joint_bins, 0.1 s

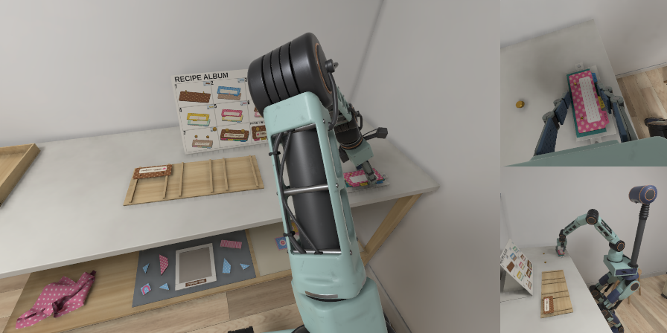R joints -15 43 -47 102 -2 29 65, 519 -325 41, 8 -57 -82, -99 -13 0, 64. Torso joints 237. Base. Camera 3 127 580, 73 -7 -68, -10 -99 0

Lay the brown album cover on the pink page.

128 127 127 128 128 129 128 130 128 128 128 128
